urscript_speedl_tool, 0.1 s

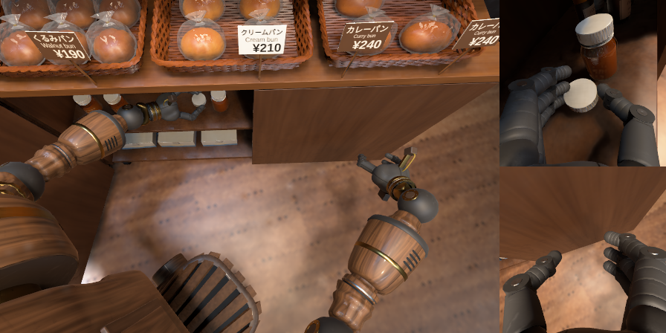R 370 750 241, 2 73 68, 97 15 -19, 57, tips 0 -38 145, 23 36 147, 0 37 147, -23 37 146. L -182 822 488, 79 38 48, 34 38 -86, 35, tips 0 28 145, 23 -24 146, 0 -25 146, -23 -30 147. Camera 1254, 0 96 29, 100 0 0

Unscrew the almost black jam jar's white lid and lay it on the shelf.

speedl(in_tool([0.000, 0.000, 0.000, 0.00, 0.00, 0.00]), a=5) # right
rq_move(140) # right
set_thumb([0.000, 0.000, 0.000]) # right
set_index([0.000, 0.000, 0.000]) # right
set_middle([0.000, 0.000, 0.000]) # right
set_ring([0.000, 0.000, 0.000]) # right
speedl(in_tool([-0.057, -0.190, 0.102, 0.35, -0.12, -0.33]), a=5) # left
rq_move(185) # left
set_thumb([0.000, 0.019, 0.010]) # left
set_index([0.000, 0.000, 0.000]) # left
set_middle([0.000, 0.000, 0.000]) # left
set_ring([0.000, 0.000, 0.000]) # left
